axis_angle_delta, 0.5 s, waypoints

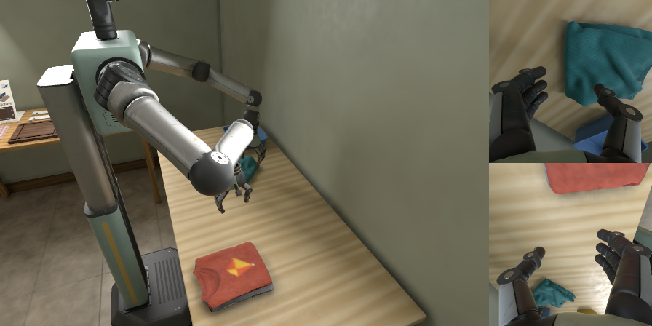R 364 -274 176, 1 0 -100, -100 0 -1, 82, tips 0 -51 145, 23 49 146, 0 49 146, -23 49 147. L 573 77 107, 1 1 -100, -69 72 0, 75, tips 0 47 145, 23 -46 147, 0 -46 147, -23 -45 146. Base. Camera 131 -1022 897, 28 77 -57, 94 -34 0

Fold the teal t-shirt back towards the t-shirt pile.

right position: 0.0 0.0 0.0; gripper: 8.2; thumb: 0.0 0.0 0.0; index: 0.0 0.0 0.0; middle: 0.0 0.0 0.0; ring: 0.0 0.0 0.0
left position: -0.6 0.2 -3.5; rotation: 0.67 0.74 0.04 9.1; gripper: 6.3; thumb: 0.0 -0.7 0.0; index: 0.0 0.6 0.0; middle: 0.0 0.6 0.0; ring: 0.0 0.6 0.0
base: 0.0 0.0 0.0
